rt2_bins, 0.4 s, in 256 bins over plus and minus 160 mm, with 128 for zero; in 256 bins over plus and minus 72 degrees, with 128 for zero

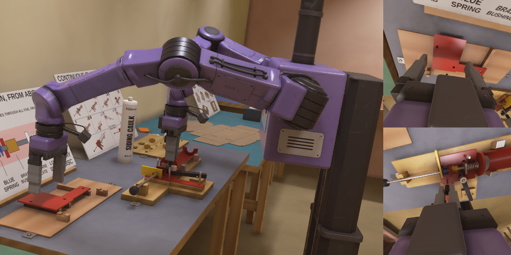R 382 -25 100, 0 0 -100, -19 -98 0, 13. L 652 246 63, 0 0 -100, -19 -98 0, 94. Base. Camera 228 1367 492, 7 -98 -21, -99 -10 12

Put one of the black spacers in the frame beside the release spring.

0 128 128 125 128 128 128 228 128 128 128 128 128 128 0 128 128 128
